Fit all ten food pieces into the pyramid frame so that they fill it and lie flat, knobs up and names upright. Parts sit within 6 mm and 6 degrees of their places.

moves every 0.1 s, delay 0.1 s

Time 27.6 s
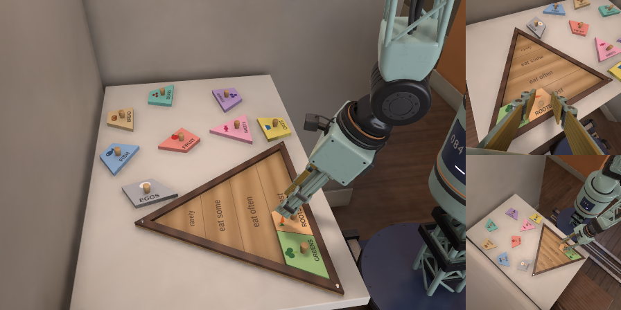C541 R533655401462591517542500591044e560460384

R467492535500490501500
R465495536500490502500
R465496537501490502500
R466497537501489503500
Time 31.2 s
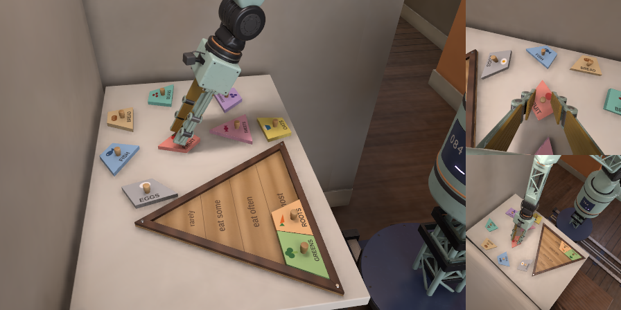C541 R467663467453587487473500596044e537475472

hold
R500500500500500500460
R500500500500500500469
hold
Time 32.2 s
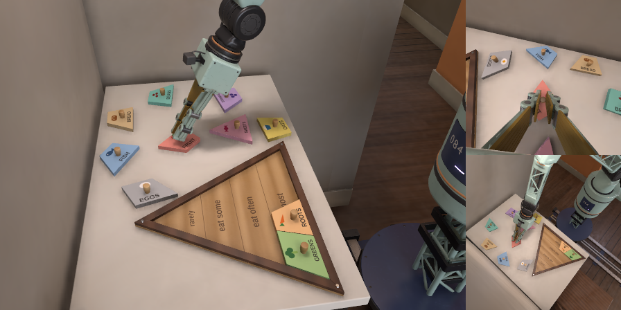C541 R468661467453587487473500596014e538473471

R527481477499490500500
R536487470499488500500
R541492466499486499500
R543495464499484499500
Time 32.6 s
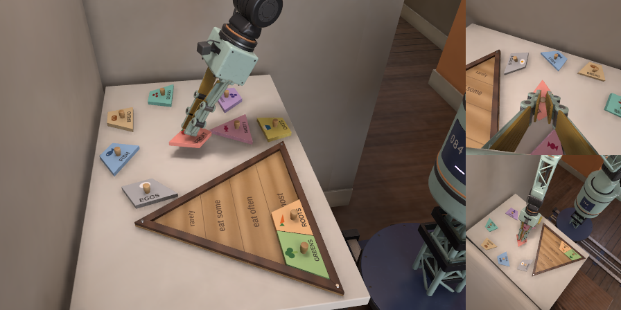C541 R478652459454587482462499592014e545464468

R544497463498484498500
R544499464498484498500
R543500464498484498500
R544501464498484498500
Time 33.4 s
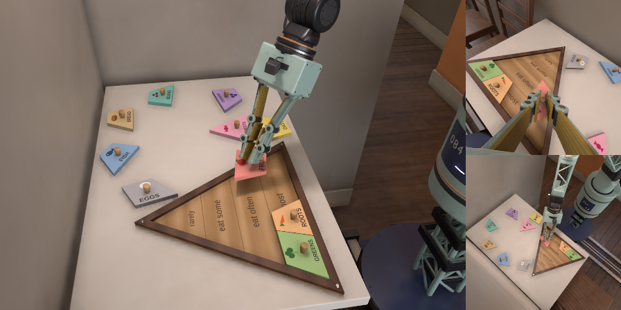C541 R516650429466587465426498567014e548458458

R531508474499488498500
R521511483499491499500
R512512490498495499500
R505508496
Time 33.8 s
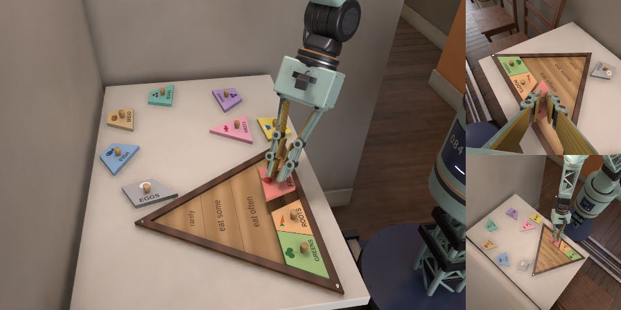C541 R530654418473587460416498554014e543463453

hold
hold
R500504500
R501508500
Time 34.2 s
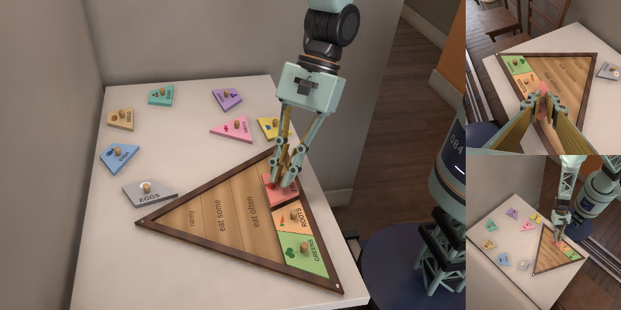C541 R531655417474587458415500553014e542465454

R500510500
R500509500
R501508500
R502506499
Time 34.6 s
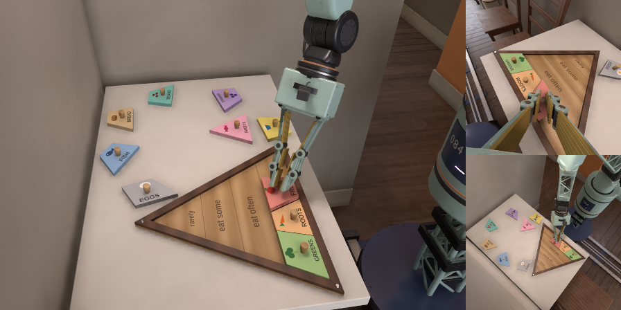C541 R531660417474587458415500553014e538469454

R502503499
R501502499500499500529
hold
R500500500500500500500
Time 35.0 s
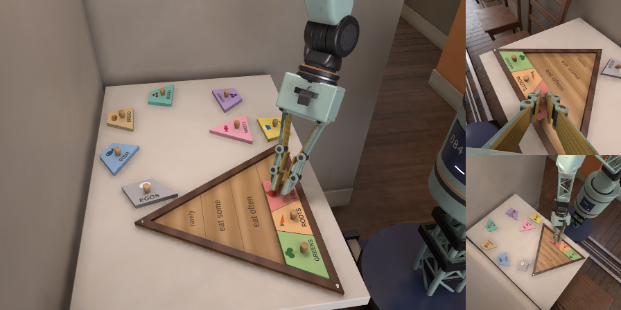C541 R531661417474587458415500552014e537470454

hold
hold
hold
hold
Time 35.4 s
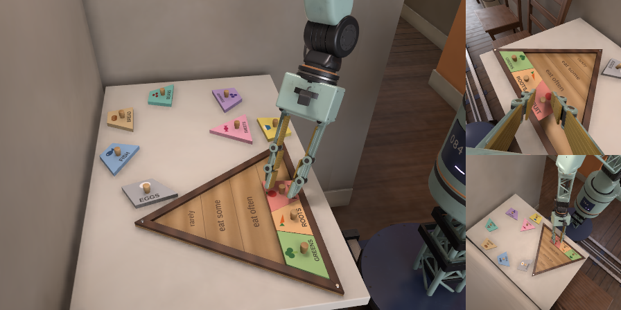C541 R531661417474587458415500552044e537470454

hold
R499490502500501500500
R497480505500503500500
R492476513500508500500
R486481522500514500500
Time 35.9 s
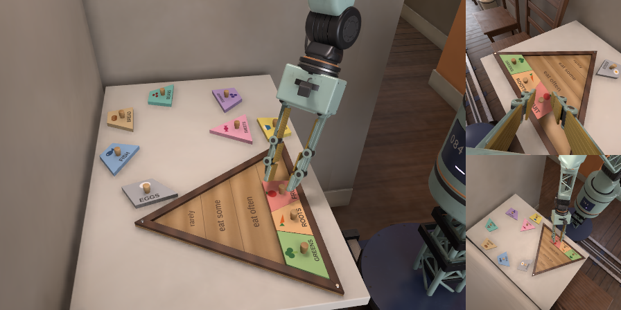C541 R530654420471587460418500558044e544463455

R483486528499517500500
R482489529500518501500
R481493530500519501500
R483494530501520501500
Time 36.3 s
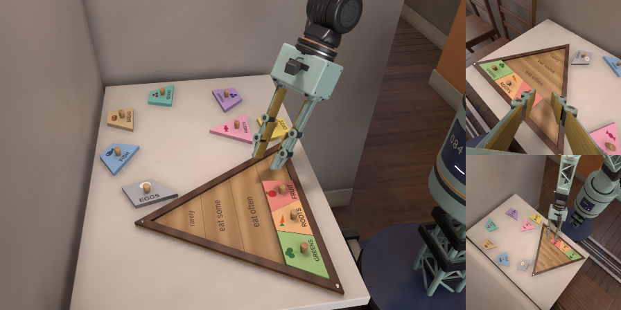C541 R522649432462586467437501577044e549458461

R484496530501520501500
R484497529501519501500
R484497530501519501500
R485497529502520501500
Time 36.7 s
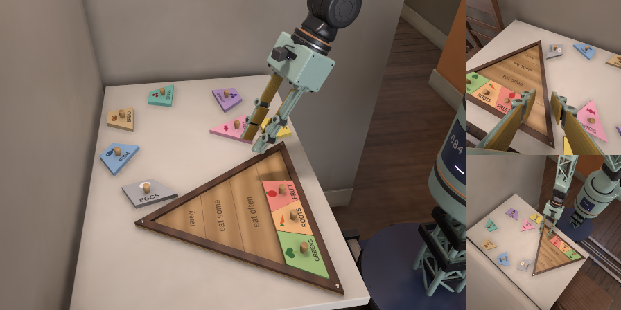C541 R515647445454586479461502592044e551457464

R487498529502520501500
R487498529502520500500
R488498529502520500500
R489499528502520501500
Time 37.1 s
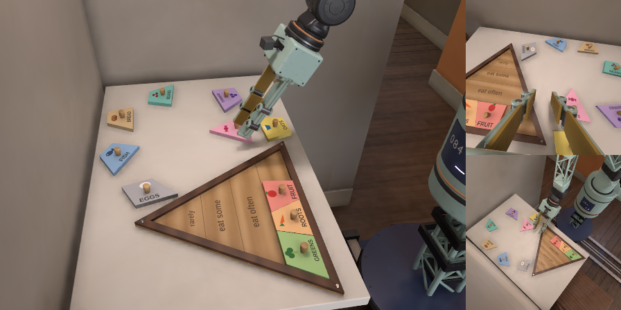C541 R510646456450586491486502599044e551456464

R489499529502520501500
R489499529502520500500
R490499529502520500500
R491500528503520500500
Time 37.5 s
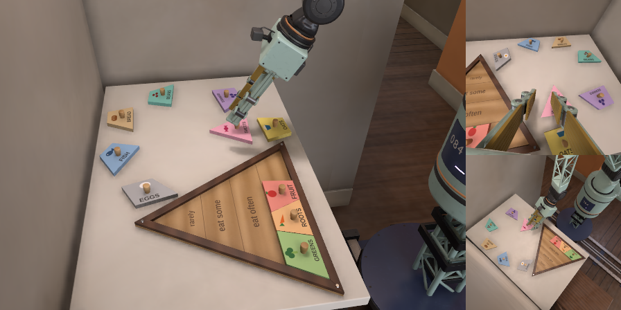C541 R505646469449586506515502599044e552455464

R492500528503520501500
R493500527502520501500
R493501528502520500500
R494501527502520499500
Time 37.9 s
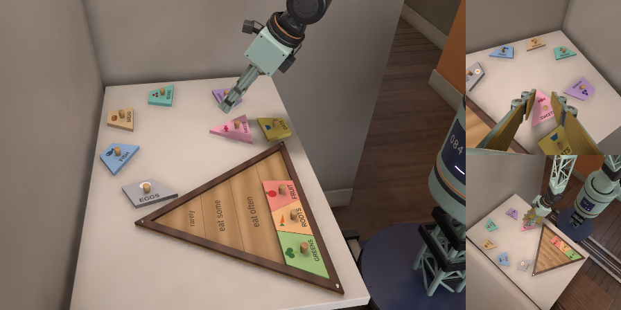C541 R501646482452586520543502590044e551456463

R494501527503520500500
R495501527503520500500
R496502527502520500500
R497502527502520500500
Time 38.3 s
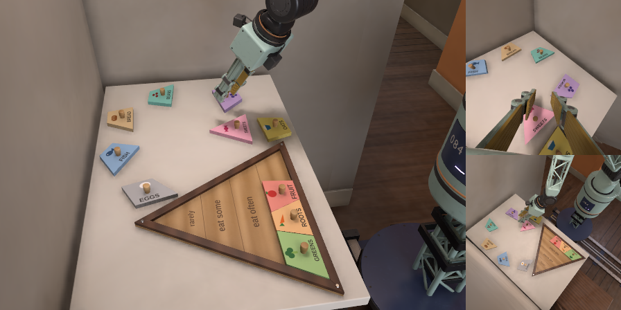C541 R498646494461585534567502574044e550457462

R497502527502519500500
R498502526502519499500
R499502527502520499500
R499503526503520500500
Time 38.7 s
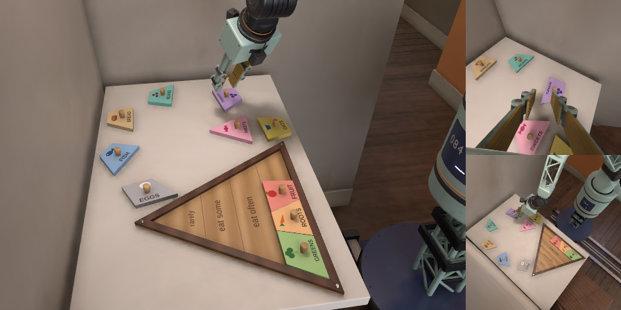C541 R497647506472585544586501552044e548459464

R500505527502519500500
R500506526502519499500
R501507523502517499500
R501509518502513500500
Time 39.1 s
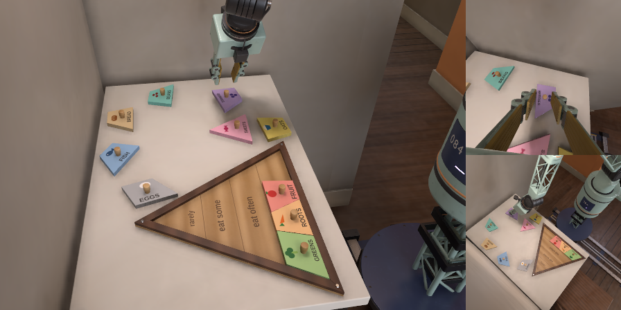C541 R497649518487585551597500525044e545464467

R501511512501509500500
R500512506501505500500
R500508502
R500502501
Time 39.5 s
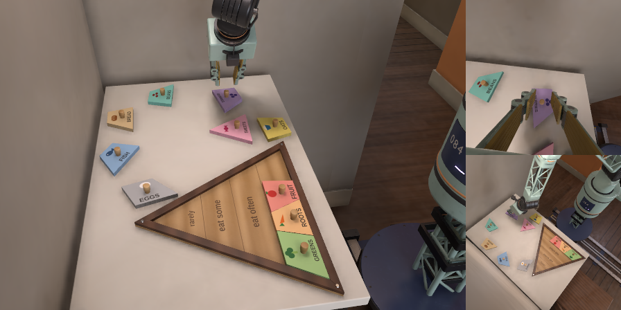C541 R497653522493585553599500513044e540470470

hold
hold
R500508500
R500515500
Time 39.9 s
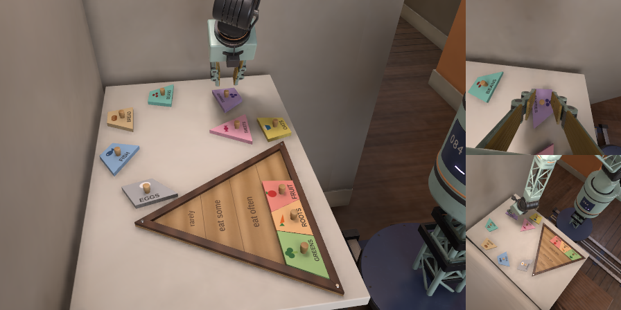C541 R497654523493584554599500513044e540470470

R499518500
R500516499
R500512499
R500508500
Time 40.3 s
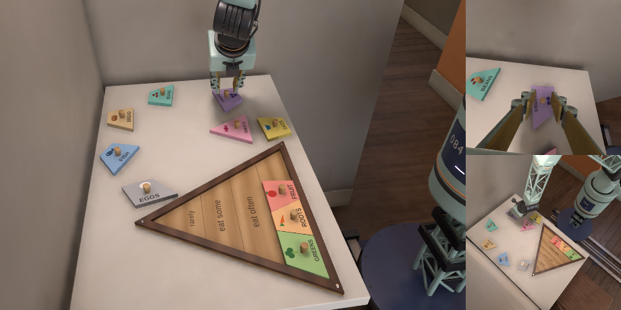C541 R497661523493584554599500513044e536476470

R500503500
R500501500
hold
R500500500500500500460
R500500500500500500460
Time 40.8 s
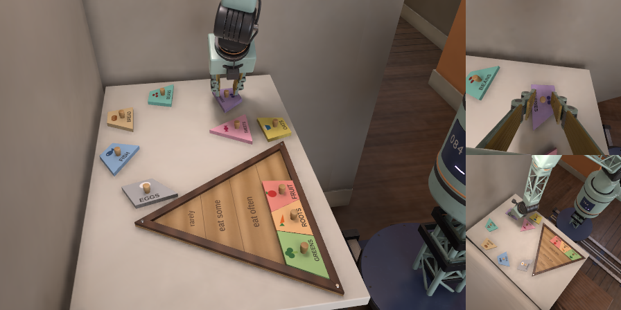C541 R497663523493584554599500513044e535478471

R500500500500500500460
hold
R500500500500500500467
hold
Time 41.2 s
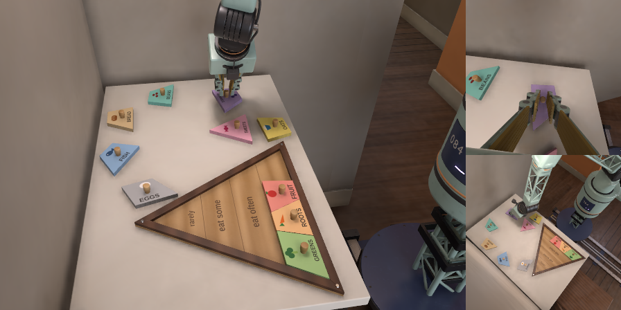C541 R497663523493584554599500513015e535478471

hold
hold
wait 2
R501490498500498500500
R502482495500495500500
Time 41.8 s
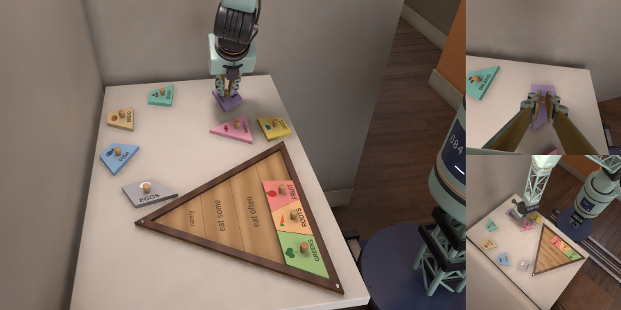C541 R497662523493584554599500514014e535478471

R504481490500491500500
R504487487500486500500
R506490484500483500500
R507493482500482500500
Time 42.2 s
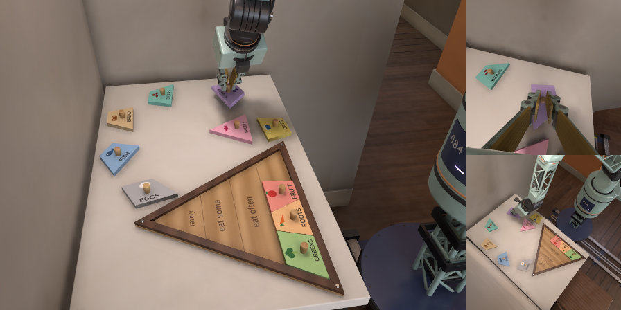C541 R499655518483584552595500531014e540470469

R506495482499481500500
R507496482499481499500
R507497482499481499500
R506498481499481500500
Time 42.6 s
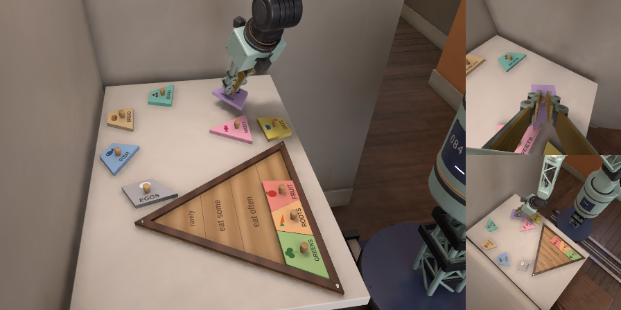C541 R502653510470584545582499557014e544465468

R507498482499481500500
R507498482499481500500
R506498482499481500500
R506499482498481500500
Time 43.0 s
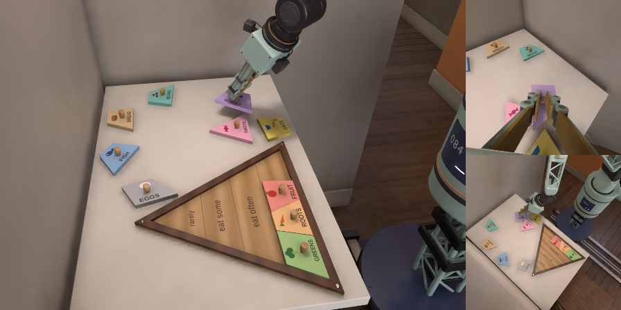C541 R505652501458584535563499578014e546463470

R507499482498481500500
R507499482498480500500
R506499482499480500500
R506499483499480500500
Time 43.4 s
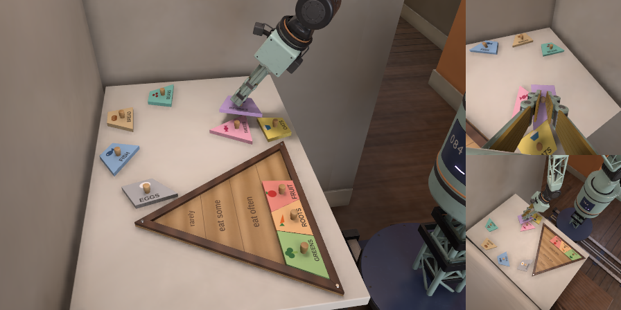C541 R508651493450584522538499592014e548462474

R506499483498480500500
R507499483498480500500
R506499483498480501500
R506499483498480501500
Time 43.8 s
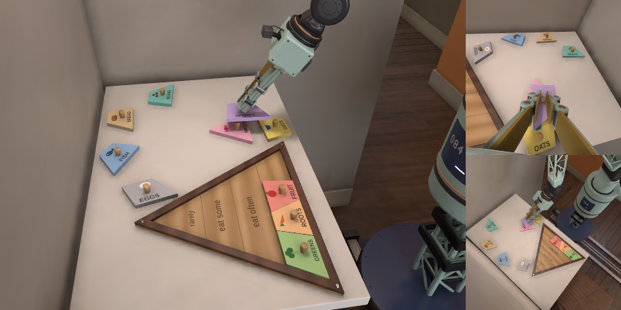C541 R511651484446584507510498600014e550461480

R507500483498480500500
R507500483498480500500
R506500483499480500500
R506500483499480500500
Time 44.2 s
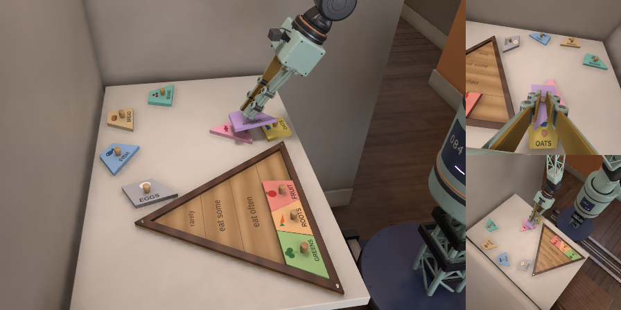C541 R514650476447584490481499598014e552462486

R506500483498481500500
R507500484498481500500
R507500484499480500500
R506500483499480500500
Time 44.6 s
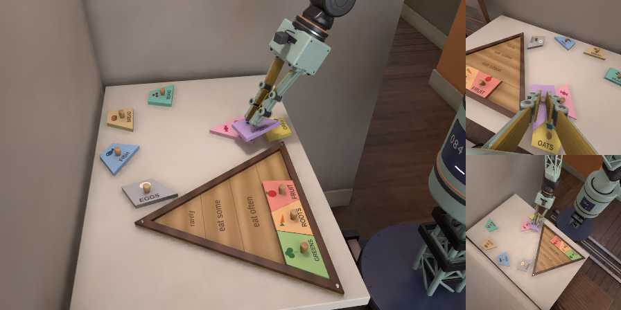C541 R518650468452584475453499588014e554461490

R506500483499480499500
R506501483499480500500
R506501484499481500500
R506501484499481500500
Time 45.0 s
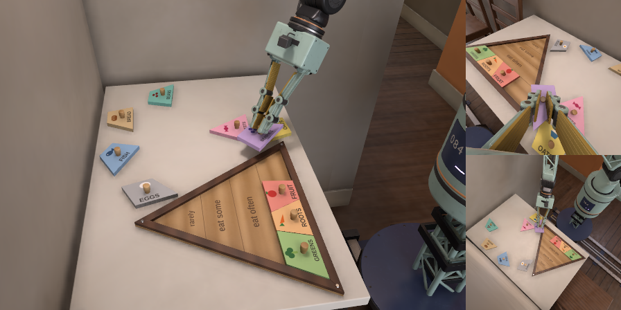C541 R521651460462584462429500571014e555461491

R506501483499481500500
R505502483500481500500
R505502483500481500500
R506502482500480500500
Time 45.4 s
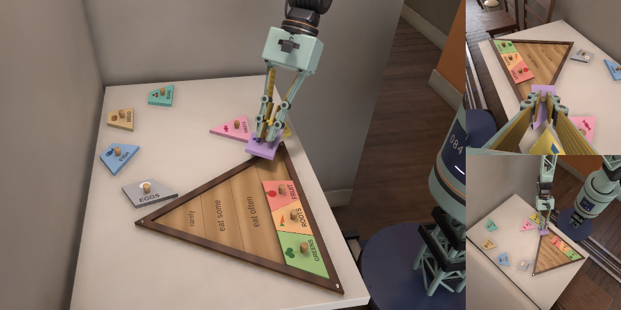C541 R524651452474584453412499547014e553462490

R507502482499481500500
R507503483499482499500
R506504485500483499500
R505505487500486500500
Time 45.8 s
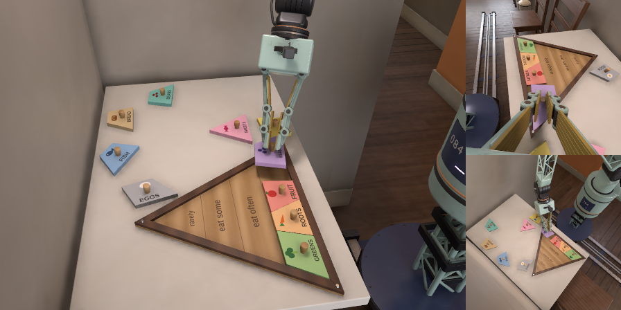C541 R527652444489584447402500520014e550463485

R503507490500491500500
R502508494499495500500
R501506498499497500500
hold
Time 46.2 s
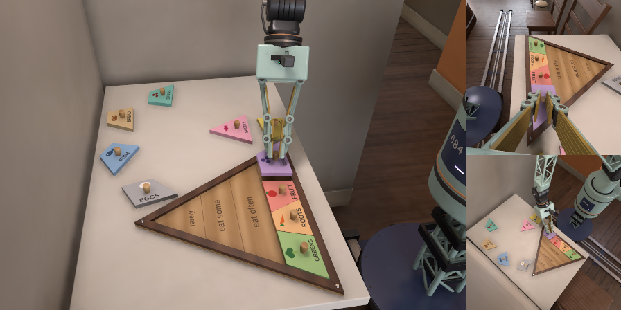C541 R529655440496584446400500507014e546467482

hold
hold
R500503499
R500507499
R499510500
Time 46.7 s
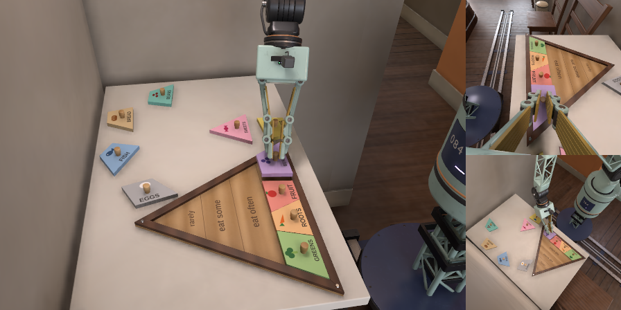C541 R529656440496584445400500507014e545468482

R500510501
R500508501
R501505500
R501503500
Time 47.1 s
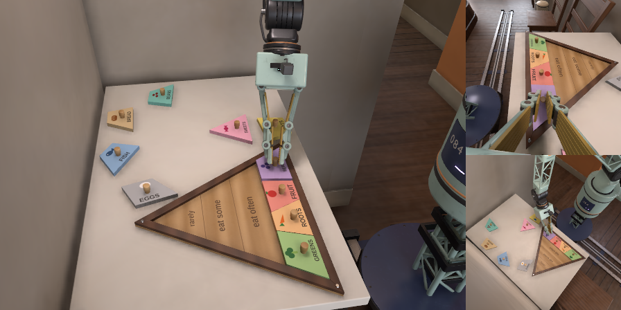C541 R529660440496584445400500507014e542472483

R500502500500500500529
hold
hold
hold
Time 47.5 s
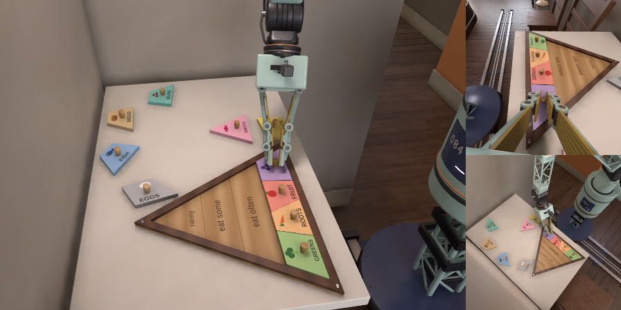C541 R529661440496584445400500507017e542473484

hold
hold
hold
hold
R500490501500501500500
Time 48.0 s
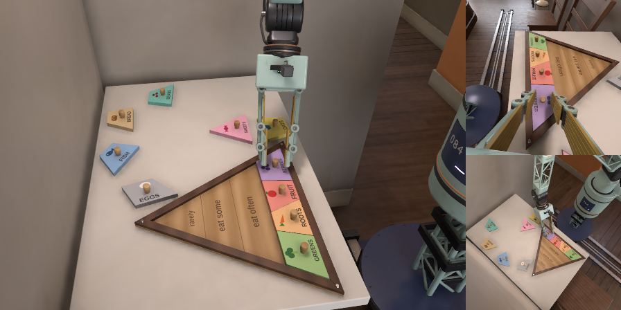C541 R529661440496584445400500507044e542473484

R497480502
R486474507500504500500
R473475513500507500500
R464480519500509500500
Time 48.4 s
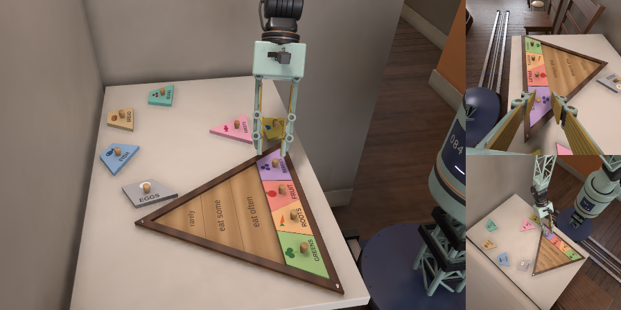C541 R525652443493584446401500512044e547466483

R458486522500512500500
R454491523500513500500
R453492524500513501500
R452494524500513501500
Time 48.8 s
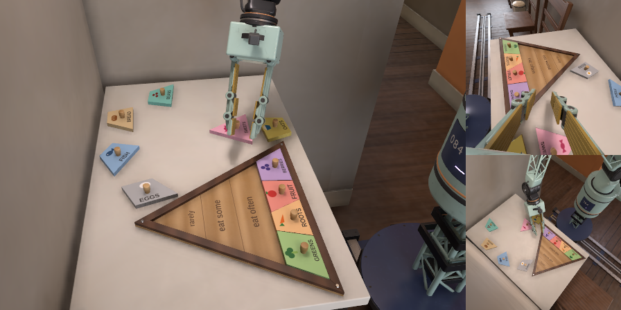C541 R506646452486584448404501529044e551462484

R453496524500514501500
R453497524500514502500
R452498525501514502500
R452499525501514502500
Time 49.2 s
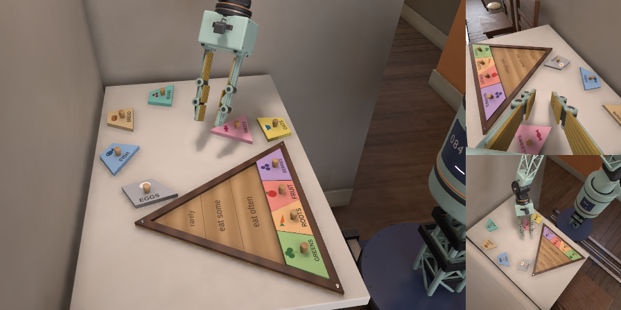C541 R486645462477584451411502546044e550465487

R452499524501514502500
R452500524501515502500
R452501524501515502500
R452501524501514503500
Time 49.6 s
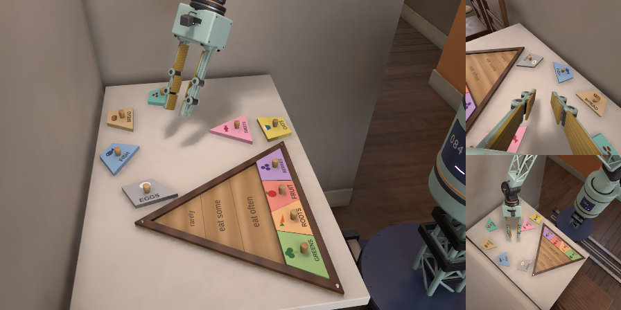C541 R465644473468585457422503563044e546469488

R452501524502514503500
R452502524502514502500
R452503523501514502500
R452505524501515502500
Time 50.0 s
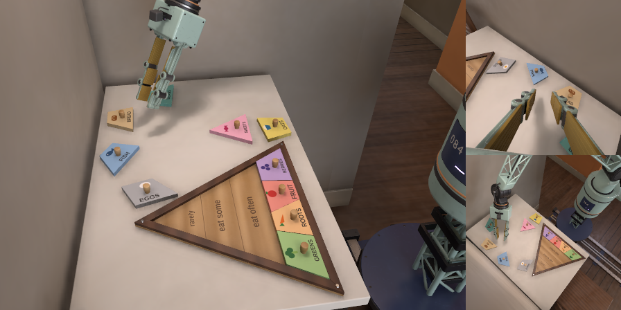C541 R444645483461585465436502577044e542476489

R453508523502514502500
R460510520502512503500
R467514516501510503500
R480515509501507503500
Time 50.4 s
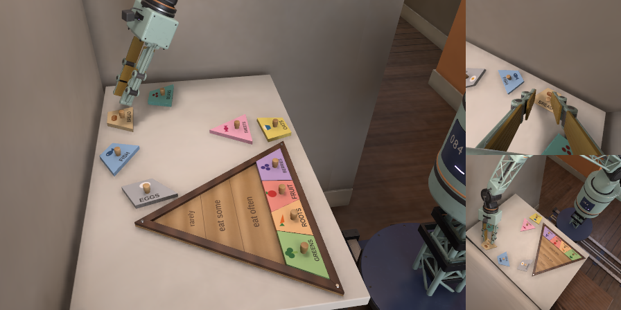C541 R426649493456585473450502587044e535485490

R491514504
R498509501
hold
hold
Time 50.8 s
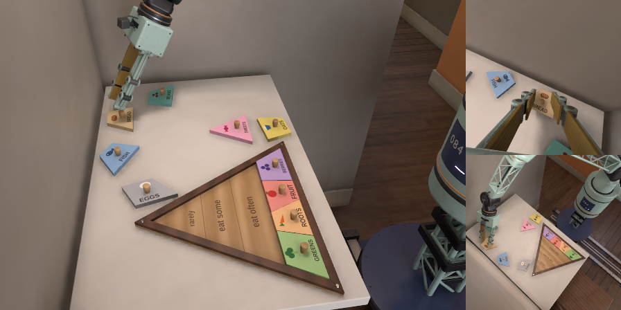C541 R422654494453585475454501589044e532491490

hold
R500507500
R500515500
R500518500
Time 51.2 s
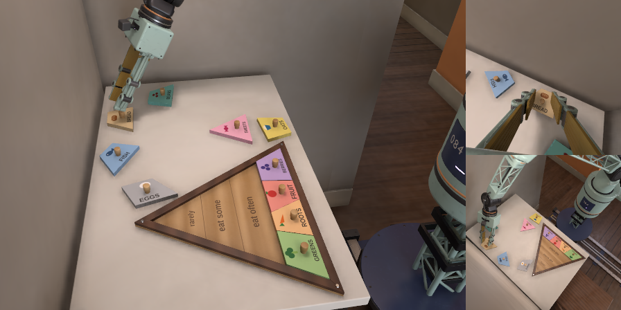C541 R422655494453585475454500589044e532491490

R500516499
R500513500
R500509500
R500503500
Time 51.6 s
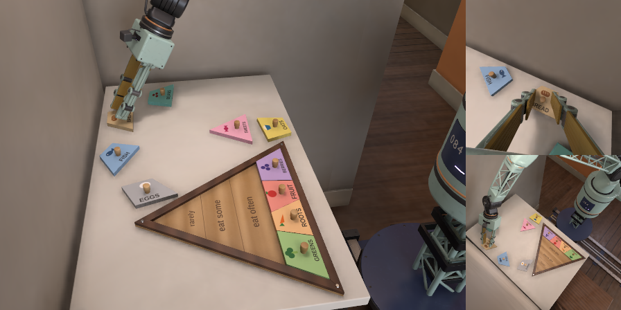C541 R422662494453585475454500589044e529496491

hold
hold
R500500500500500500460
R500500500500500500460
R500500500500500500460
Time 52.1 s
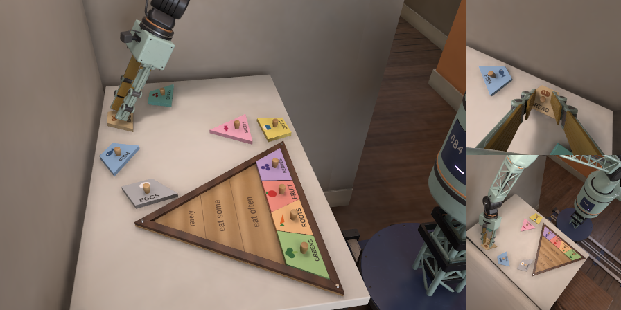C541 R422662494452584475454500589044e529497491

R500500500500500500460
R500500500500500500469
hold
hold
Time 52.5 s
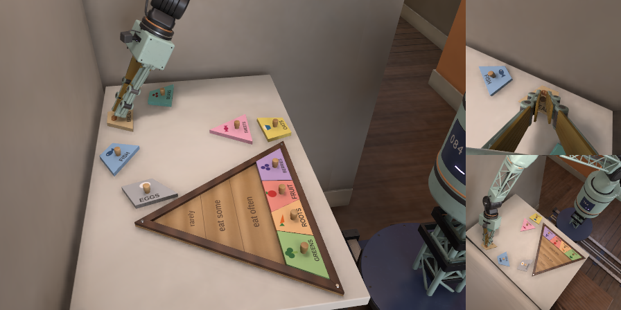C541 R422662494452584475454500589014e529497491

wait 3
R502491498
R506482493
R515479483
R524484472500500499500
